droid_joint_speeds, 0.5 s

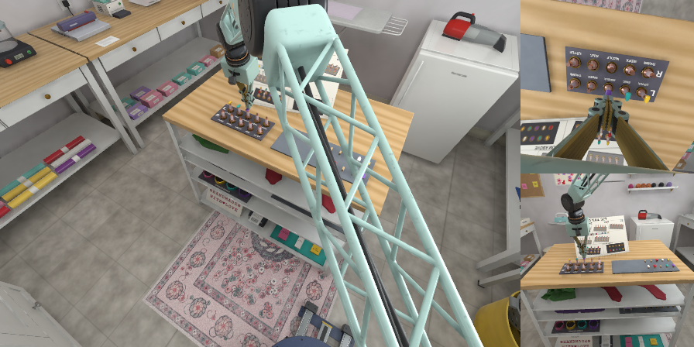R joints -48 65 57 -13 50 55, 805 764 87, 24 0 -97, 0 100 0, 0. Torso joints 217. Camera 43 248 778, 52 31 -80, 51 -86 0

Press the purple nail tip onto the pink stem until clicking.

[0.00, 0.02, -0.01, 0.00, -0.01, 0.00, 1.00, 0.000]
